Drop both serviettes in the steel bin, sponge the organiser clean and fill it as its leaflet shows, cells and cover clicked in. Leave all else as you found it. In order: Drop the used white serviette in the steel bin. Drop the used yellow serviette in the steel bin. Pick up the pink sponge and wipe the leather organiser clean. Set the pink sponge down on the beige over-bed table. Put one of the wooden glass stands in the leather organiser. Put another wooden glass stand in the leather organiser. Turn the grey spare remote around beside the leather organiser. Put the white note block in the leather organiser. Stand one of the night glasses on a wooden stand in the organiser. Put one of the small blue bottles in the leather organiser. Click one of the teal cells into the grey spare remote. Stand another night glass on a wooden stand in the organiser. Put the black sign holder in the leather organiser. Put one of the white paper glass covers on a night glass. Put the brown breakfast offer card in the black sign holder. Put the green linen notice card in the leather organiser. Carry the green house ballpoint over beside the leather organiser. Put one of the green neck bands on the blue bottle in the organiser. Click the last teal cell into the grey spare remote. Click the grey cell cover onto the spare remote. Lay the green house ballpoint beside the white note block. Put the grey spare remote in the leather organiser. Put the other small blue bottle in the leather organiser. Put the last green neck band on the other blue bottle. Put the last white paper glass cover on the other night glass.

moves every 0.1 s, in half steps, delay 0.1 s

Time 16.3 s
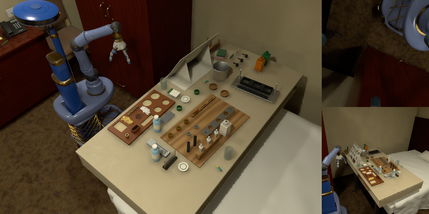C548 R412822658500600500430500571142t500418647i571541647m429541647e337791660

hold
R500498500
R500492500e500492500
R500482500e500482500
R500474500e500472500
R500466500e500466500
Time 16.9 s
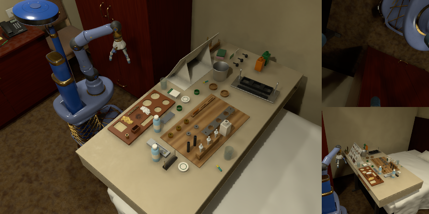C548 R412820658500600500430500571142t500418647i571541647m429541647e337789660

R500460500e500460500
R500452500e503456501
R500448500e503456503
R500450500e503456503
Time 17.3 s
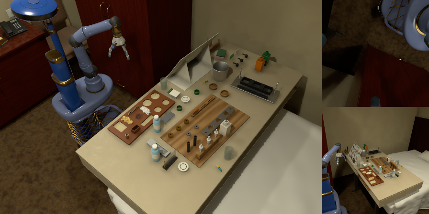C548 R412811658500600500430500571142t500418647i571541647m429541647e337781660

R500456500e501458502
R500460500e500458500
R500458500e500458500
R500456500e500458500
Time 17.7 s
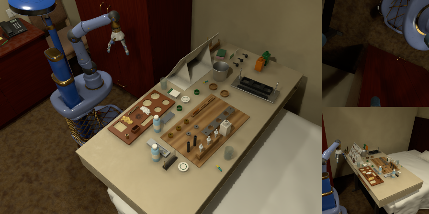C548 R412802658500600500430500571142t500418647i571541647m429541647e338772660

R500460500e500460500
R500458500e500460500
R500460500e500460500
R500460500e500458500
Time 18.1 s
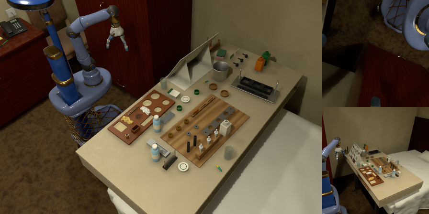C548 R412792658500600500430500571142t500418647i571541647m429541647e338763660

R500462500e499458498
R500458500e500458500
R500458500e500460500
R500460500e500460500
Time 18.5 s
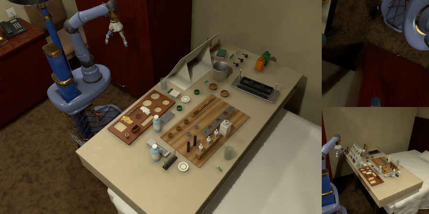C548 R412784658500600500430500571142t500418647i571541647m429541647e338754660

R500458500e500458500
R500458500e500458500
R500458500e500458500
R500458500e500458500
